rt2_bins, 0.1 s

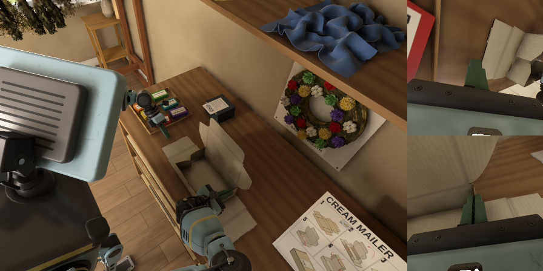R 591 -132 61, 93 -3 -35, -3 -100 0, 2. L 543 282 26, 17 -56 -81, 1 -82 57, 0. Base. Camera 251 -404 946, 37 50 -78, 82 -57 3

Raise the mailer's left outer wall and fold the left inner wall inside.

0 128 126 128 135 128 129 255 129 127 128 128 128 126 255 128 128 128
